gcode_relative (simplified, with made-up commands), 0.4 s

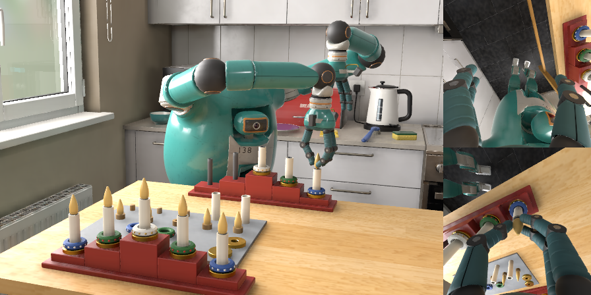R 479 -59 133, -1 0 -100, 98 20 -1, 10, tips 0 -15 146, 12 12 147, -12 12 147. L 350 155 251, 1 0 -100, 19 -98 0, 126, tips 0 75 145, 12 -74 147, -12 -74 147. Base. Camera 1485 -1167 467, -78 60 -20, 61 79 1

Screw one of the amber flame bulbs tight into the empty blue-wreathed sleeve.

T1 G91 G1 X0.5 Y1.4 Z-0.5 A-0.3 B-0.1 C-46.7 S0.0
T1 M100 (thumb) 0.0 5.7 -2.8
T1 M100 (index) 0.0 -5.1 -2.1
T1 M100 (middle) 0.0 -4.9 -2.0
